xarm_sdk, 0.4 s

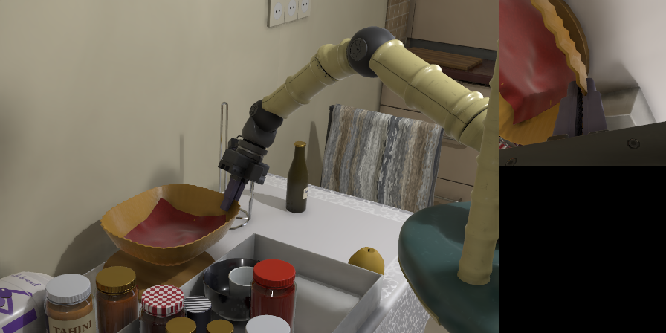R 549 397 119, -22 42 -88, 39 -79 -48, 3. Camera -832 688 798, 90 -22 -38, -22 -97 4
arm.set_servo_cartesian([548.5, 396.6, 119.2, -151.4, 0.6, 26.8])
arm.set_gripper_position(25)

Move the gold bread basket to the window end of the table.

arm.set_servo_cartesian([557.0, 354.9, 165.7, -150.9, 0.5, 26.8])
arm.set_gripper_position(0)
